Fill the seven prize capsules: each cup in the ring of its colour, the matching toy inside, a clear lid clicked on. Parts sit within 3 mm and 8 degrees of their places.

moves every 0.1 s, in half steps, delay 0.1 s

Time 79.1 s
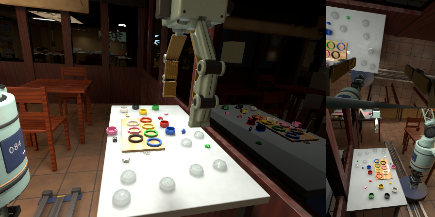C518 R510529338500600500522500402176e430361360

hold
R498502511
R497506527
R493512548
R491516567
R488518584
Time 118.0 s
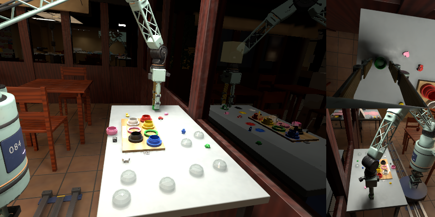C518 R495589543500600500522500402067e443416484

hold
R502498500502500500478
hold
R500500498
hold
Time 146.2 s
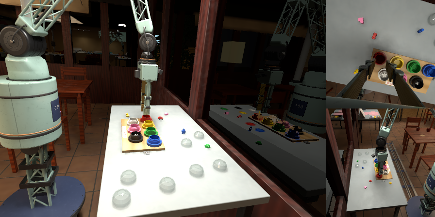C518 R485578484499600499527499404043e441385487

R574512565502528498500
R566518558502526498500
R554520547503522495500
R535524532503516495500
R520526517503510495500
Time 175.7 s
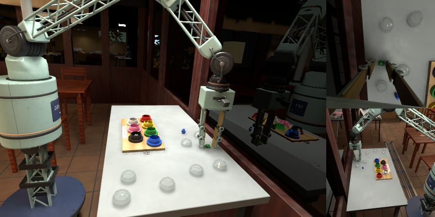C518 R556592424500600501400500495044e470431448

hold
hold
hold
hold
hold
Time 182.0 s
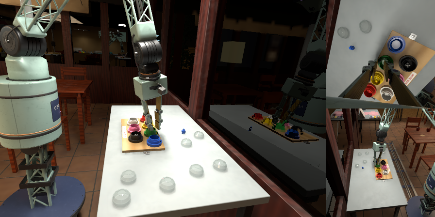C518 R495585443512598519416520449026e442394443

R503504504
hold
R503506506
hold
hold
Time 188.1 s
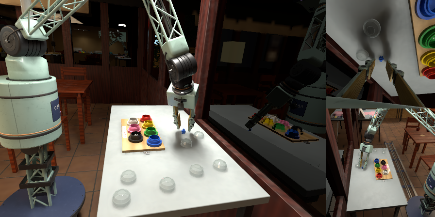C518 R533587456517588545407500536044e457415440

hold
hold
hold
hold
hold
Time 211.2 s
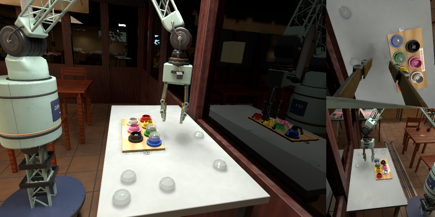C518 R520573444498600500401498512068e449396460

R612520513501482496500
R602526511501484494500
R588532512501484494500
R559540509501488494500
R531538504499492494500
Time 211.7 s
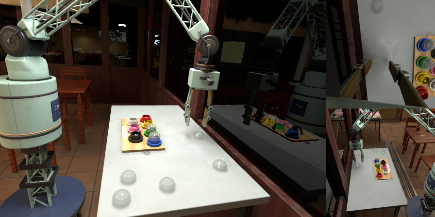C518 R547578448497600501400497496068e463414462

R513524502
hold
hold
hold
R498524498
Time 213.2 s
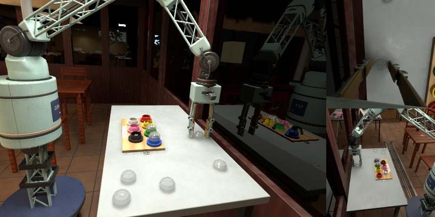C518 R551593448501600501400501492056e469424462

hold
hold
hold
R500502500500500500490
hold
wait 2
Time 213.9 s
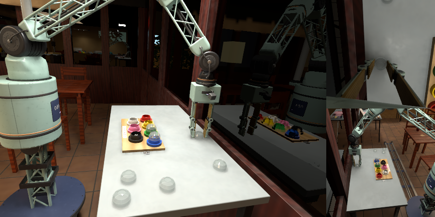C518 R551592448501600501400501492048e469423462

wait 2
R500480500498500502500
R494458501499500504500
R473442507
R449446512
R422452517
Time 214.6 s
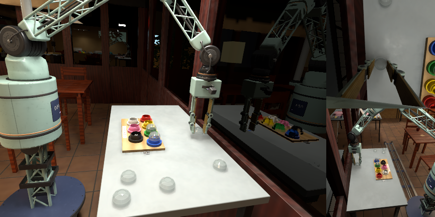C518 R548584449500600500400500492048e463414463

R404462521
R395474524
R393480525
R391486525
R391492525
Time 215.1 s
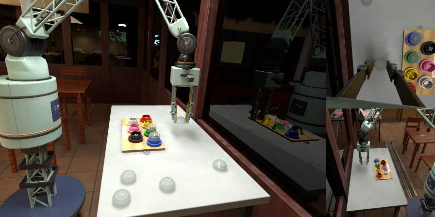C518 R522576455502600500400502492048e449395467

R393498525
R392504523
R402508521
R418514520
R443522513
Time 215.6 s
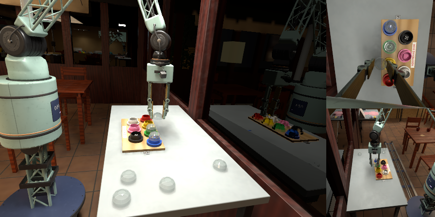C518 R496576460502600500400502492048e441386469

R467526508
R486518503
hold
hold
hold
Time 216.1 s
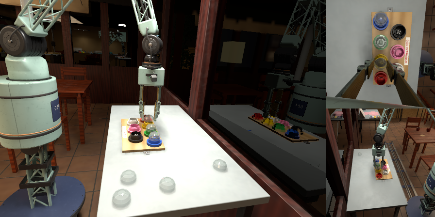C518 R488580462499600500400499492048e442387469

R500506500
R500514498500500498500
R500518498
R500516500
hold
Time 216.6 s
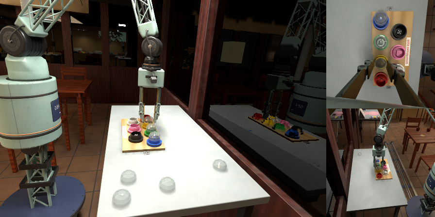C518 R488582462500600500400500492048e444388468

R500504500
hold
hold
R500514500
R500524500
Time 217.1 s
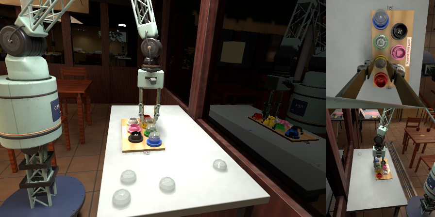C518 R488583462500600500400500492048e444389468

R500524500
hold
hold
hold
R500508500
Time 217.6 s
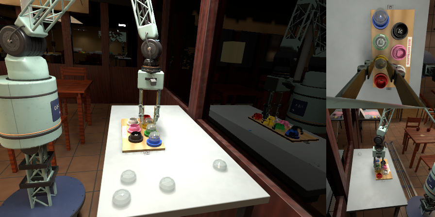C518 R488584462500600500400500492048e445390468

R500502500
R500500500
hold
hold
R502500498498500500520
hold
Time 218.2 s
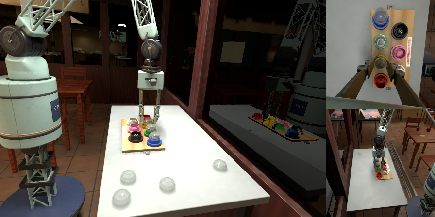C518 R488584462500600500400500492048e445390468

hold
R498500500
hold
hold
hold
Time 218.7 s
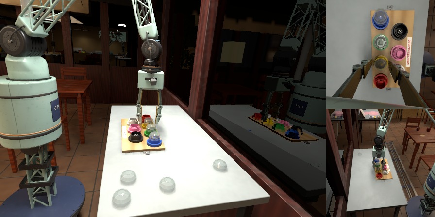C518 R488584462500600499400500492068e445390469

R500480492
R498460480
R494452450
R493460424
R493470400
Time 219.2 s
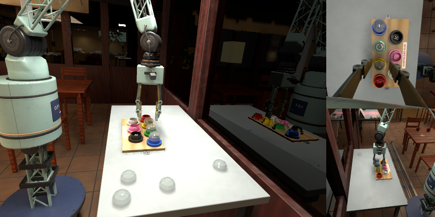C518 R487576452500600499400500492068e438384463

R491474390
R490484384500500500500
R489490382
R488494384
R488498384
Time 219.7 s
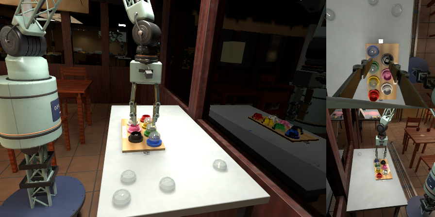C518 R485571425501600501400501492068e432383447

R488502384
R489504382
R490508384
R490512384
R490518386
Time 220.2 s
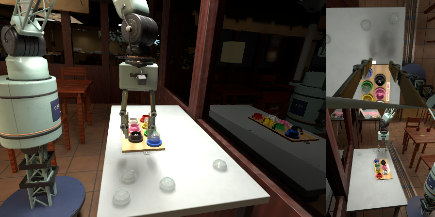C518 R481572395500600502400501492068e428387428

R491522388
R490532396
R493540412
R495544442
R498542470
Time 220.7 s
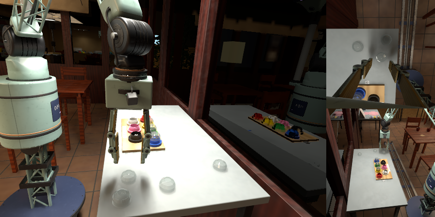C518 R479579368500600502400500492068e426397410

R498526490
hold
R500500502498500500500
hold
hold
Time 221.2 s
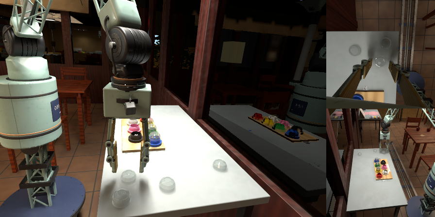C518 R479584366500600501400500492068e428401406

R500520500
R502540500
R502546500
R500532500
R500516500
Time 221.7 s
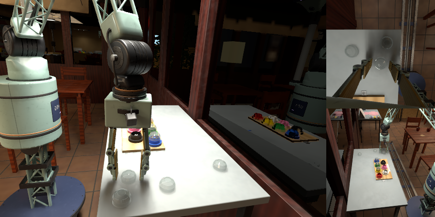C518 R479591366500600501400500492068e431406404

hold
R500500500
R500500500498500500474
R500500500
R500498502500500500500
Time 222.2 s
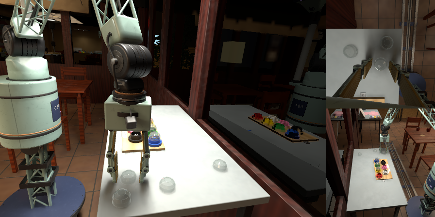C518 R479593366500600500400500492056e432407404

hold
hold
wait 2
R500500500500500500490
hold
hold
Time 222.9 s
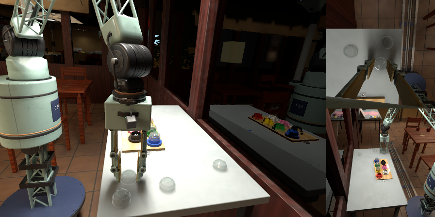C518 R479593366500600500400500492048e432407404

hold
hold
R500480500
R499460504
R499444525
R497446547500500500500
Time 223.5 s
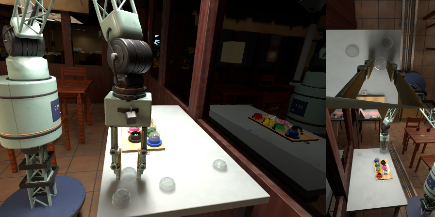C518 R479588366500600500400500492048e430404405

R496454574
R496462595
R497474602
R494480605
R496488607
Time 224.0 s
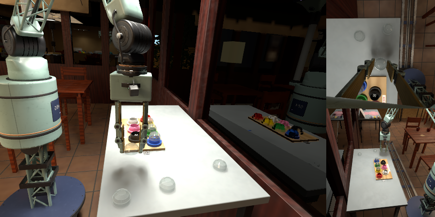C518 R478577386501600498400501492048e427391421

R495494609
R496500607
R496504605
R496510595
R495514580
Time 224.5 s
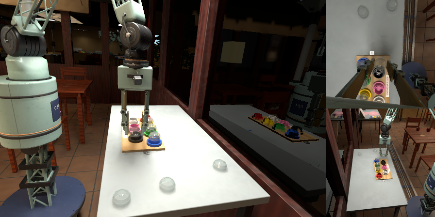C518 R477576414501600498400500492048e430385438

R498520553
R499524529
R500518512
hold
hold
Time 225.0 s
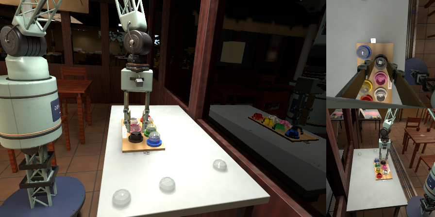C518 R476580427500600499400500492048e435386444

hold
R500508498
R500514498
R502516500
R500514500
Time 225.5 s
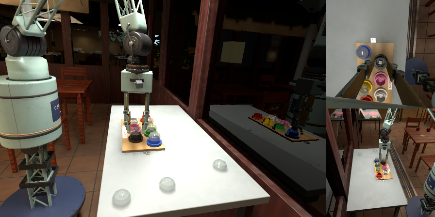C518 R476582427500600500400500492048e436387443

R500508500
hold
hold
R500502500
R500508500
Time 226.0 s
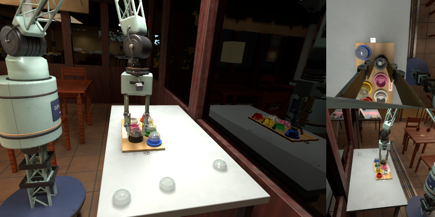C518 R476583427500600500400500492048e437389443

R500518500
R500524500502500500500
hold
hold
hold
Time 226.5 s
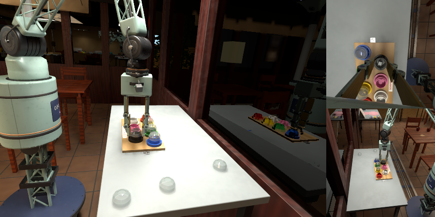C518 R476584427500600501400500492049e437390442

R500508500
R500502500
R500500498
hold
hold
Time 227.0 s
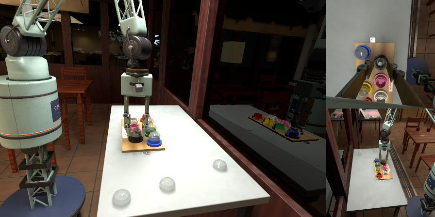C518 R476584427500600501400500492048e437389442

R500500498500500500519
hold
hold
hold
hold
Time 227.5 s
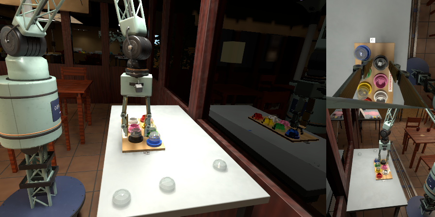C518 R476584426500600501400500492067e437389442

hold
R500480500
R502458498
R505452485
R516464466
R529480441
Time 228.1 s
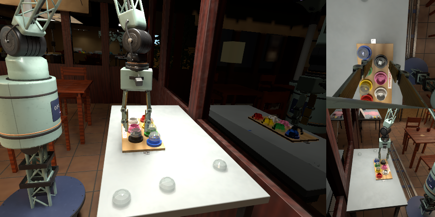C518 R477577425501600500400501492068e433385443

R540486421
R547492407498500500500
R550496401
R550500399
R551504396
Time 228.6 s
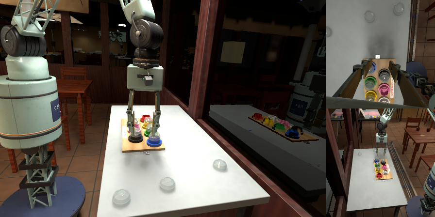C518 R487574405499600501400499492068e432389432

R551506396
R550508399
R550512399
R550518399
R545524408
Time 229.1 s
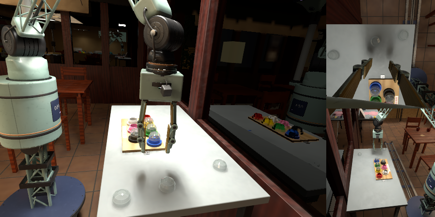C518 R500575378499600502400499492068e436401418

R540530421
R527534448
R515536471
R506522489
hold
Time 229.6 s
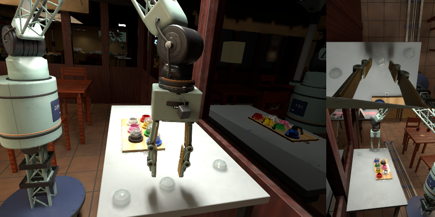C518 R509583360499600501400499492068e441416407

R500500502
hold
R500504502
R502522502
R504540501
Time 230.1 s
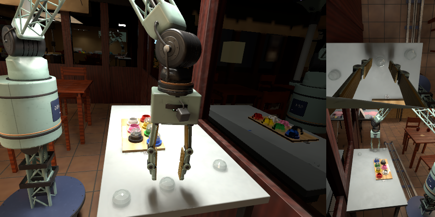C518 R509584360500600500400500492068e441415407

R504546499
R502536500498500498500
R500518500
R500506500
hold
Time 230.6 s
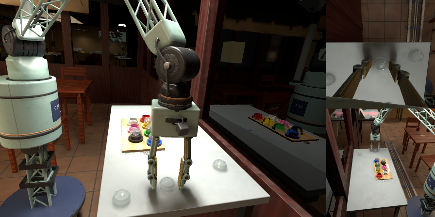C518 R509593360500600499400500492068e444421406

R500500500500500500474
hold
hold
hold
hold
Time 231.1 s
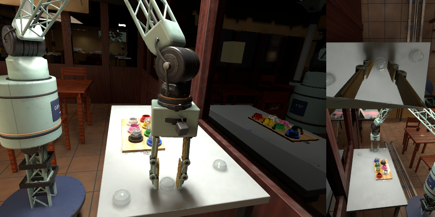C518 R509593360500600499400500492049e444421406

hold
hold
R500500500500500500490
hold
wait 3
R498478500
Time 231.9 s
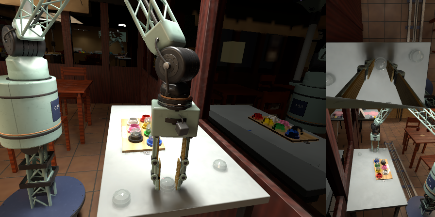C518 R509593360500600499400500492048e444421406

R497458507
R488442525
R480448547
R471452571
R462460589
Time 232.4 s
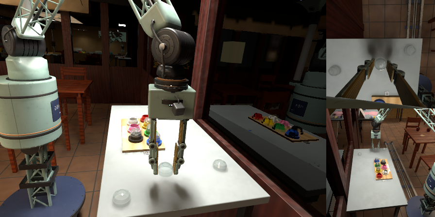C518 R506581367502600498400501492048e440411411

R457472596503500504500
R456478598
R458484600
R459486602
R458490600
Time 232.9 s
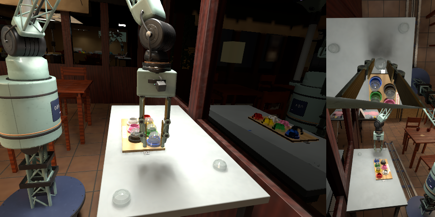C518 R495574395502600498400501492048e434392429

R456492600
R456496600
R457498602
R457500602505500503500
R456504600
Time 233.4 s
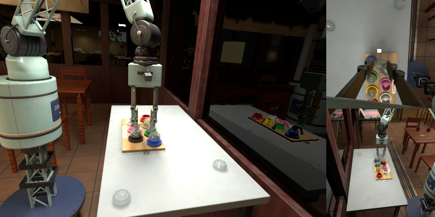C518 R484573419501600498400501492048e432385441

R456508600
R458512598
R463516584
R471520569
R482526542
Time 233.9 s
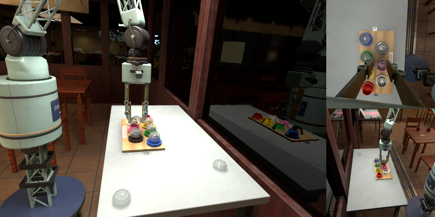C518 R474575444501600498400501492048e432381455

R492528522
R497520507
hold
R500500500
hold
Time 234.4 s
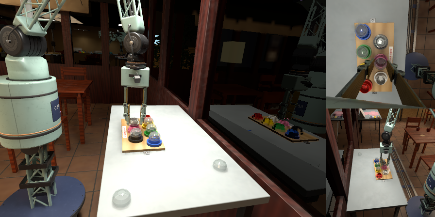C518 R472580448500600500400500492048e436383458

R500502500
R500508498
R502516498
R502518498
R500516498
